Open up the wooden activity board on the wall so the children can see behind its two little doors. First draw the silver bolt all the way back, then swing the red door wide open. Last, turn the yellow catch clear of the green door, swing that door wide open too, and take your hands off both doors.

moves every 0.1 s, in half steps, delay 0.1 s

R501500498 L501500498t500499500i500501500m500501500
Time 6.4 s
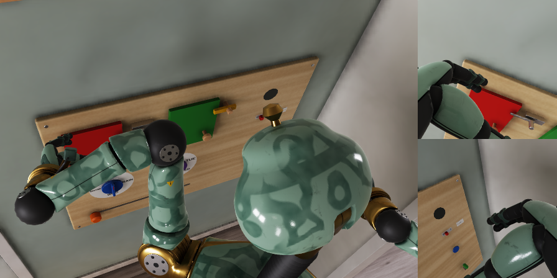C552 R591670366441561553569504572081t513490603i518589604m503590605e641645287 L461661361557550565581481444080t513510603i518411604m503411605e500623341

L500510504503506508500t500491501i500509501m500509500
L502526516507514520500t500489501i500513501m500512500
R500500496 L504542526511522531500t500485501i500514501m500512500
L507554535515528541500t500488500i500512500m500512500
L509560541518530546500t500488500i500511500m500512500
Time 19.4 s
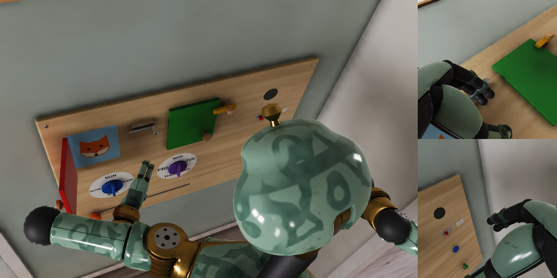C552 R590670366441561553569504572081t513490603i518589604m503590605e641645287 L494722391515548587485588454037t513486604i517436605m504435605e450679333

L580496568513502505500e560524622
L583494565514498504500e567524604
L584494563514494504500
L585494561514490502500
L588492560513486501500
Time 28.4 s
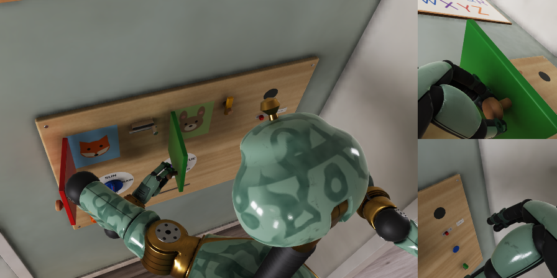C552 R590670366441561553569504572081t513490603i518589604m503590605e641645286 L503730394556534575486594469018t511478604i517448604m504447604e459686351

L498498490499500502500t500502500i500496500m500496500
L496500483496502505500t501502500i500496500m500495500
L493500471491504507500t502511499i500486500m500486500
L482498456488502508500t502519500i500474500m500477501
L472492443487500510500t501524500i500469500m500473501
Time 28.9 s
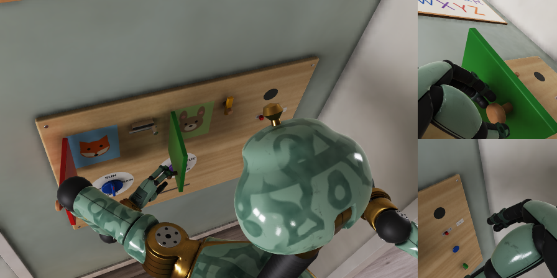C552 R590670366441561553569504572081t513490603i518589604m503590605e641645287 L501729388556539573482592465035t511485604i517438605m503437604e457684348

L465490433487498510500t501520500i500477499m500477501
L460490429487496510500t501514499i500489499m500487500
L462492434490494509500e483470421
L467496443491494507500
L475500455491496507500
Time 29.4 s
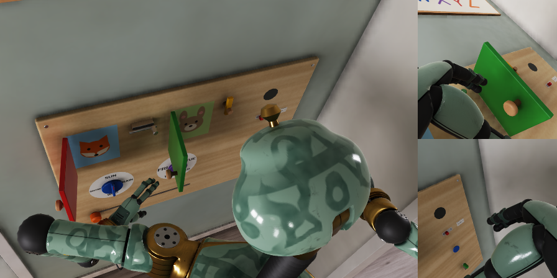C552 R590669365441561553569504572081t513490603i518589604m503590605e641645287 L490728369549553569475584452080t513510603i518411604m503411606e447674320

L482502466492496508500
L489502480496498505500
L497500492
hold
L501498498500500500500
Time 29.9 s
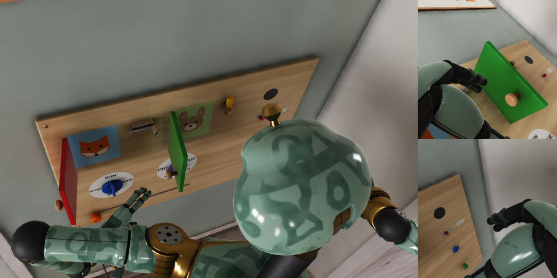C552 R590670366441561553569504572081t513490603i518589604m503590605e641645288 L487728365546558568473581449080t513511603i518411604m503411606e447671316

hold
hold
hold
hold
L503502497
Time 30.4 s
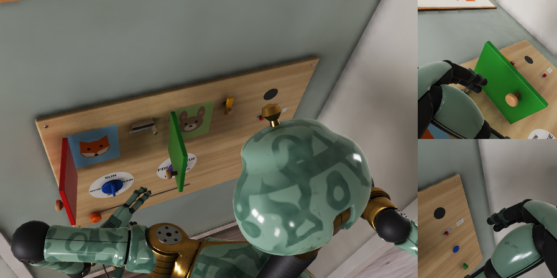C552 R590670366441561553569504572081t513490603i518589604m503590605e641645287 L487728365546558568473581449080t513511603i518411604m503411606e447671316

hold
hold
hold
hold
hold
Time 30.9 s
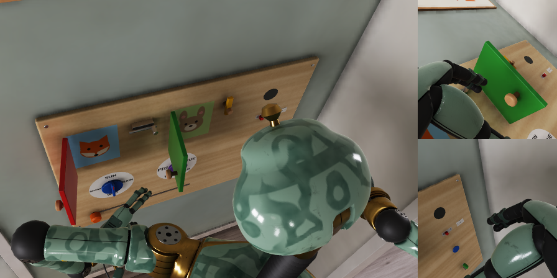C552 R590670366441561553569504572081t513490603i518589604m503590605e641645287 L487728365546558568473581449080t513511603i518411604m503411606e447671316

hold
hold
hold
hold
hold
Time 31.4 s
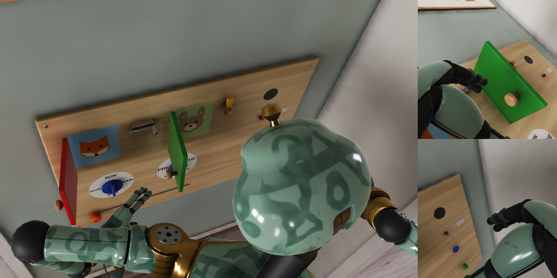C552 R590670366441561553569504572081t513490603i518589604m503590605e641645287 L487728365546558568473581449080t513511603i518411604m503411606e447671316

hold
hold
hold
hold
hold
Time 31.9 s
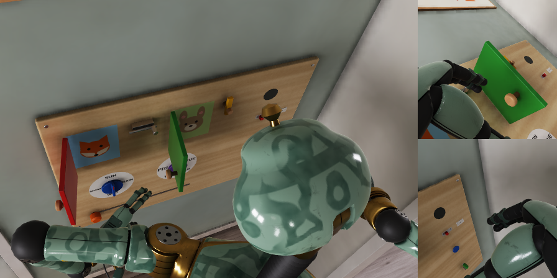C552 R590670366441561553569504572081t513490603i518589604m503590605e641645287 L487728365546558568473581449080t513511603i518411604m503411606e447671316

done
